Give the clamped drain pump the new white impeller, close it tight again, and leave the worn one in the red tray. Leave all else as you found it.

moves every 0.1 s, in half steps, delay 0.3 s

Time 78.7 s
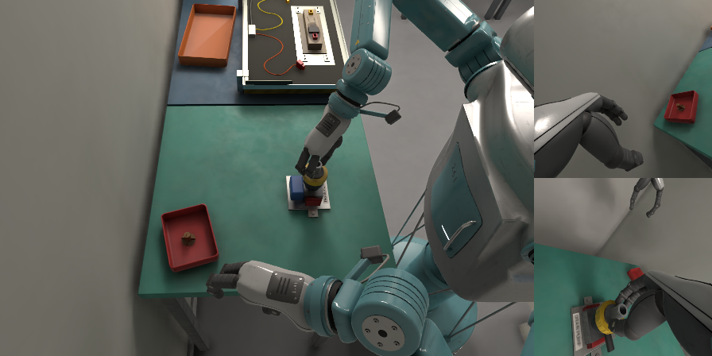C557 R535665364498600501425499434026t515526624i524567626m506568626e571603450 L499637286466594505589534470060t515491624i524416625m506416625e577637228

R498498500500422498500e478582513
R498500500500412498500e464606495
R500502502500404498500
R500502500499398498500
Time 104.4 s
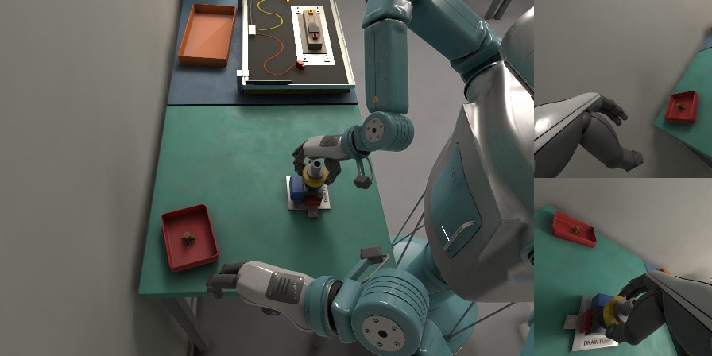C557 R535673364500600500414500551046t515516624i524576625m506577625e564591415 L499636285466594505589534470060t515491624i524416625m506416625e577637228

R500500502500560500500e496506456
R500502500500560500500
R500502500500558500500e488524474
R500500500500558500500e474550490
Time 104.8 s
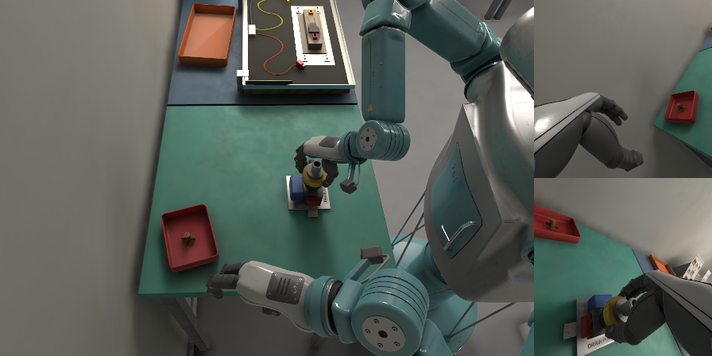C557 R535673364500600500431500572046t515516624i524576625m506577625e563593410 L499636285466594505589534470060t515491624i524416625m506416625e577637228

R500500500500558500500e469562499
R500502500500558500500e472560497
R502502500500554500500e478556497
R500500500500534500500
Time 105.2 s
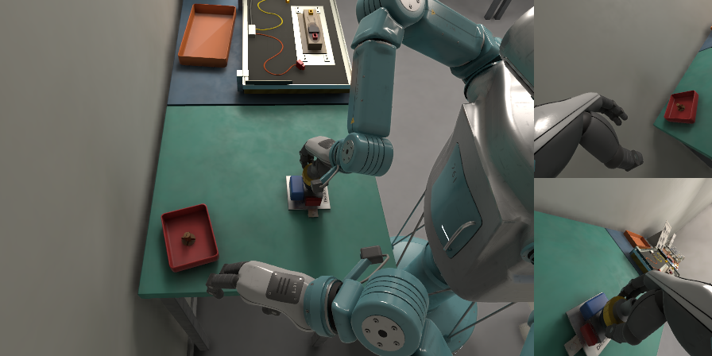C557 R535673364500600500468500595046t515516624i524576625m506577625e560598404 L499637286466594505589534470060t515491624i524416625m506416625e577637228

Rt506543485
hold
R502502500500500500500
hold
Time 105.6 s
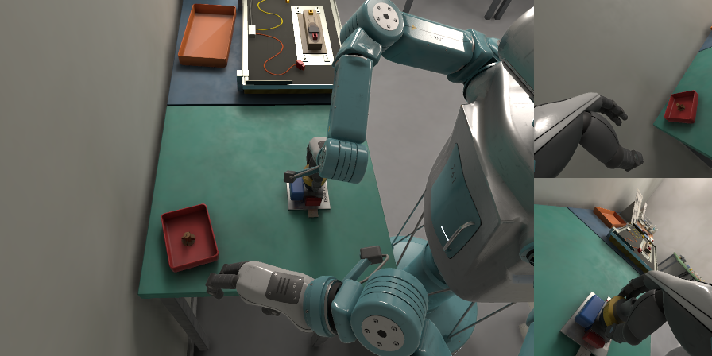C557 R535673364500600500504500600046t515516624i524576625m506577625e556609403 L499637286466594505589534470060t515491624i524416625m506416625e577638228

Rt503533491i498483497m499483496
Rt501512498i499494499m500494499
Rt500499500i500501500m500501500
Rt500499500i500501500
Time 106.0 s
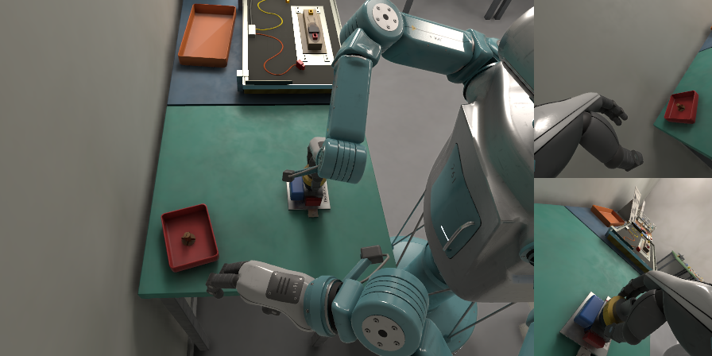C557 R535673364500600500505500600046t516516625i524576625m506577625e556609403 L499636286466594505589534470060t515491624i524416625m506416625e577637229

Rt500499500i500502500m500502500
Rt500499500i500502500m500502500
Rt500495500i500505500m500506500
Rt499491500i500509500m500509500
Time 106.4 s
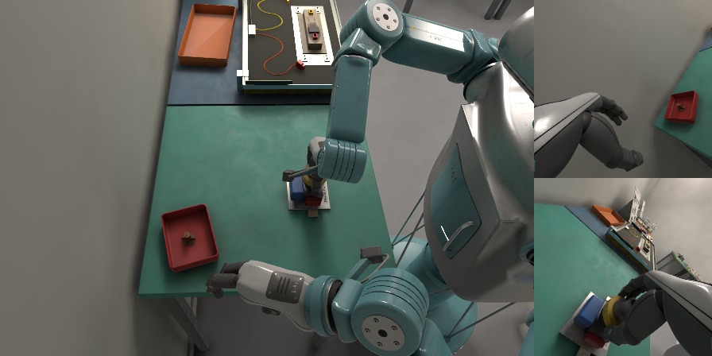C557 R535673364500600500505500600051t516513624i524578625m506578625e556609403 L499636286466594505589534470060t515491624i524416625m506416625e577638229

Rt499495500i499506500m500506500
Rt499499500i499502500m500501500
R498498500500496500500t500502500
R498498500500472500500t500502500i500499500e508474502
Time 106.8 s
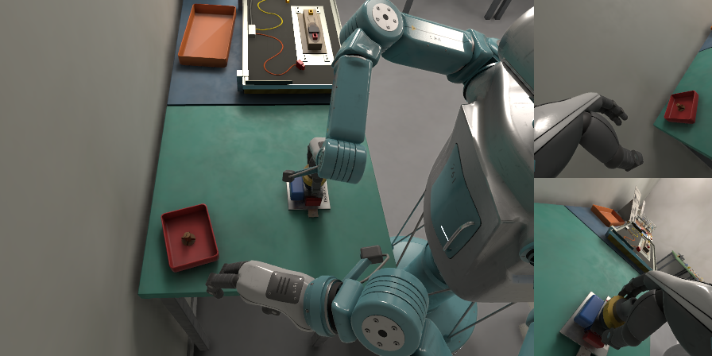C557 R535673364500600500505500600065t516506625i524586626m506586625e556609403 L499636286466594505589534470060t515491624i524416625m506416625e577638229

R500500500500446500500e520448503
R502500500500422500500
R500500500500406500500e514464543
R500500500498400500500
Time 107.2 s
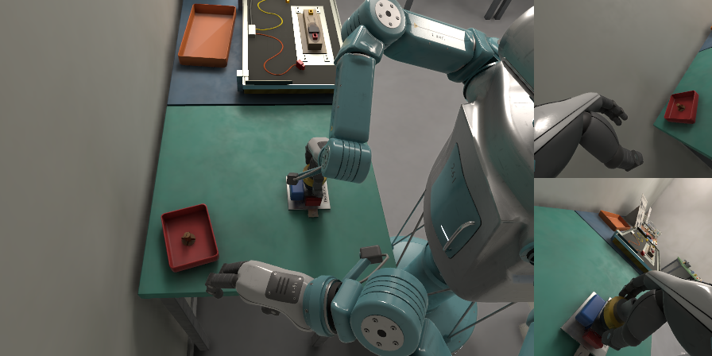C557 R535673364500600500485500599064t515507625i524586625m506586625e558604404 L499636286466594505589534470060t515491624i524416625m506416625e577637228

R500498500500400500500e506492576
R500498500500400500500
R500500500500400500500
R500500500500398500500e520506597
